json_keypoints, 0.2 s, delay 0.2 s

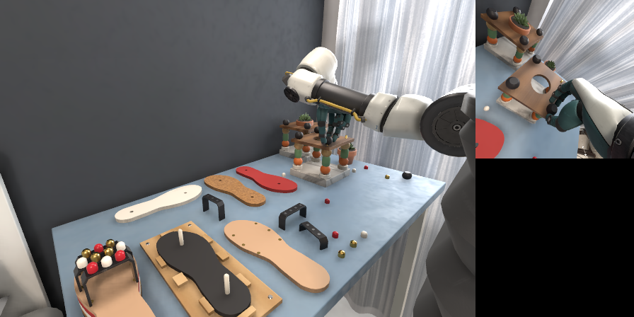R 477 -375 149, 0 1 -100, -3 -100 -1, 24, tips 15 27 125, 24 66 125, 6 65 125, -10 43 56, -22 41 51. Base. Camera 128 296 346, 70 -63 -33, -68 -73 -4
{"arm": {"points": [477.6, -375.8, 268.7, 478.1, -353.1, 148.9, 476.9, -396.8, 148.6], "thumb": [15.2, 26.8, 124.6], "index": [23.5, 65.9, 125.2], "middle": [5.8, 65.1, 124.7], "ring": [-10.4, 42.6, 56.1], "little": [-21.8, 41.3, 51.2]}, "base": [0.0, 0.0, 0.000]}

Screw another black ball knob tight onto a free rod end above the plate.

{"arm": {"points": [476.5, -376.4, 268.9, 458.0, -362.4, 149.0, 494.3, -390.1, 148.8], "thumb": [14.8, 26.4, 124.4], "index": [23.5, 67.5, 125.2], "middle": [5.8, 66.7, 124.7], "ring": [-10.6, 42.1, 56.3], "little": [-21.4, 41.3, 51.2]}}
